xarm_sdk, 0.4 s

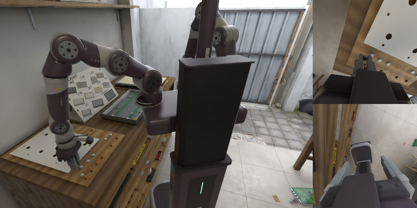R 333 -103 153, 0 0 -100, 0 -100 0, 94. L -63 535 59, 0 0 -100, 97 -25 0, 14. Base. Camera -607 278 637, 85 -16 -50, -19 -98 -1
right.set_servo_cartesian([332.8, -102.8, 152.8, 179.9, 0.0, 0.0])
right.set_gripper_position(850)
left.set_servo_cartesian([-63.4, 535.4, 59.3, 179.9, 0.0, 75.6])
left.set_gripper_position(128)
base.move(0.0, 0.0, 0.0)

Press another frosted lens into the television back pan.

right.set_servo_cartesian([333.5, -103.2, 152.6, 180.0, 0.1, 0.0])
left.set_servo_cartesian([24.6, 501.4, 85.0, 179.7, 0.3, 75.6])
left.set_gripper_position(3)
